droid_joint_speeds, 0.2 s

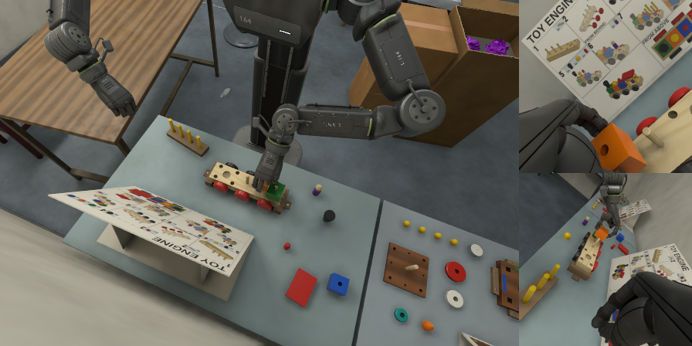R joints 74 74 -85 107 112 -56 -53, 452 -269 207, 0 0 -100, 26 97 0, 0, tips 9 40 101, 18 39 104, 6 37 57, -8 34 51, -18 33 46. L joints 62 49 -92 123 25 -75 84, 455 134 117, -1 0 -100, -100 1 1, 39, tips 12 -12 104, 20 -64 105, 5 -64 105, -9 -35 47, -18 -35 42. Torso joints 797. Base. Camera 780 215 801, -44 -12 -89, -38 92 6

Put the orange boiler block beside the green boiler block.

[0.00, 0.00, 0.00, 0.00, 0.00, 0.00, 0.00, 1.00, 0.000, 0.000, 0.000, 0.000, 0.000, 0.000, 0.000, 0.000, 0.000, 0.000, 0.000, 0.000, 0.000, 0.000, 0.000, -0.11, -0.04, -0.04, -0.11, -0.13, 0.10, 0.03, 0.70, 0.000, 0.000, 0.000, 0.000, 0.000, 0.000, 0.000, 0.000, 0.000, 0.000, 0.000, 0.000, 0.000, 0.000, 0.000, 0.000, 0.000, 0.000, 0.00]
